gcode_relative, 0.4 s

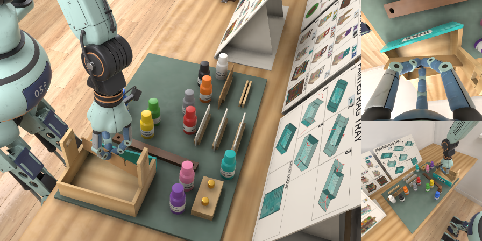R 375 -226 96, -4 -12 -99, 65 -76 7, 3, tips 0 -10 146, 7 2 145, -9 6 147. Base. Camera 676 -772 821, -17 68 -72, 97 26 2

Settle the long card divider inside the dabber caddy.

G91 G1 X-0.7 Y-1.0 Z-31.2 A0.0 B-0.1 C8.2 S0.0
